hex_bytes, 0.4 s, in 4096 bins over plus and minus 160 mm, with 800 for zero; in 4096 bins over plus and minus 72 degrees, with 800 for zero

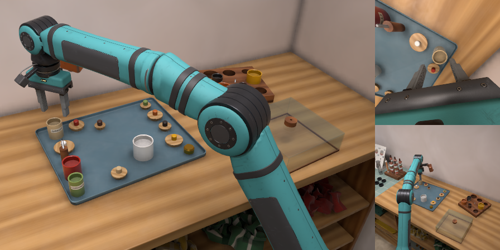R -349 649 944, 0 100 0, -95 0 31, 59. Base. Camera 748, 3 59 81, 100 -4 0

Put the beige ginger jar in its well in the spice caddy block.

8168128438047FD801767800800800
